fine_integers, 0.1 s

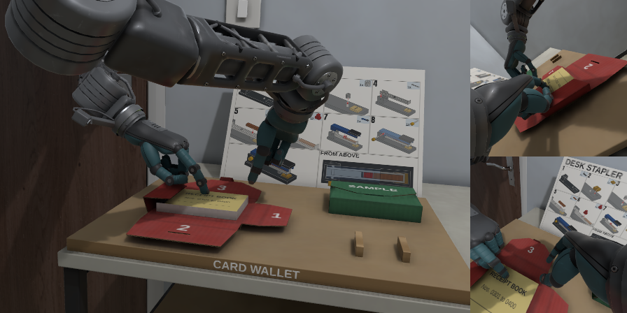R 364 -56 79, -34 -4 -94, 8 99 -8, 16, tips 15 25 125, 15 68 126, 6 44 75, -10 41 66. L 223 -63 38, 23 -6 -97, -96 18 -24, 0, tips 33 -79 94, 29 -110 121, 5 -40 63, -10 -38 59. Base. Camera 362 -854 276, -4 98 -21, 100 5 4
36448,-5598,7917,-1294,-27923,865,1583,1493,2517,12461,1541,6813,12578,609,4388,7460,-1019,4067,6594,22327,-6259,3805,-19109,22994,-2979,0,3267,-7856,9412,2883,-11025,12091,523,-4032,6350,-1009,-3750,5903,0,0,0

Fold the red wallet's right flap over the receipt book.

39446,-9661,7853,-597,-27235,764,1536,1478,2520,12459,1518,6786,12593,567,4342,7382,-1017,4067,6604,21922,-5800,2719,-19271,23135,-2274,0,3263,-7779,9484,2578,-9110,12527,522,-4034,6341,-1017,-3759,5891,-11,-1,-1
